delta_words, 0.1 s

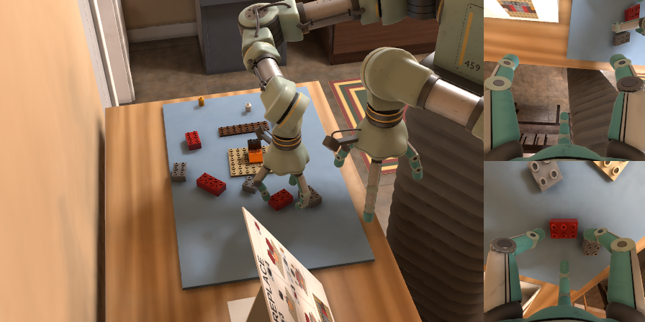R 56 1012 1003, 0 100 0, 99 0 12, 69, tips 0 -42 147, 37 21 146, -37 21 147. L 206 821 835, 0 100 0, -69 0 72, 142, tips 0 82 147, 71 -41 147, -71 -41 147. Base. Camera 1066, -3 67 74, 100 4 0

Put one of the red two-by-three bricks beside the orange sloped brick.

R left 1 down 19 away 1 tipaway 0 close 4t500503500i497498500m503498500 L right 0 tipaway 0 B500500500
